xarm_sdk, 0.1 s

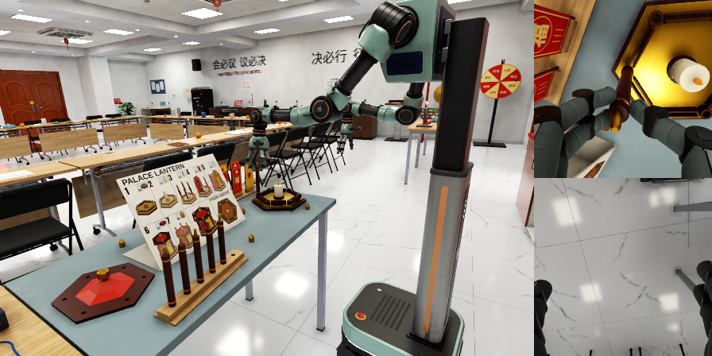R 454 -320 924, 0 0 -100, 0 100 0, 126, tips 0 -75 146, 12 74 147, -12 74 147. L 606 264 920, 8 4 -100, -86 -50 -8, 11, tips 0 14 144, 12 -14 146, -12 -14 146. Base. Camera -269 1244 1249, 62 -74 -28, -77 -64 -3
right.set_servo_cartesian([453.7, -320.4, 923.6, 180.0, -0.1, -180.0])
right.set_gripper_position(850)
right.move_thumb(0.0, -74.9, 145.6)
right.move_index(11.5, 73.6, 146.7)
right.move_middle(-11.5, 73.6, 146.7)
left.set_servo_cartesian([606.3, 264.5, 920.2, -175.2, -0.4, -59.7])
left.set_gripper_position(76)
left.move_thumb(0.0, 14.3, 144.3)
left.move_index(11.5, -14.2, 145.8)
left.move_middle(-11.5, -13.9, 146.0)
base.move(0.0, 0.0, 0.0)

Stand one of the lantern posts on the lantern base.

right.set_servo_cartesian([453.8, -320.5, 923.6, 180.0, -0.1, -180.0])
left.set_servo_cartesian([605.7, 264.8, 927.1, -175.1, -0.4, -59.7])
left.set_gripper_position(175)
left.move_thumb(0.0, 22.8, 144.3)
left.move_index(11.5, -22.7, 145.8)
left.move_middle(-11.5, -22.4, 146.0)
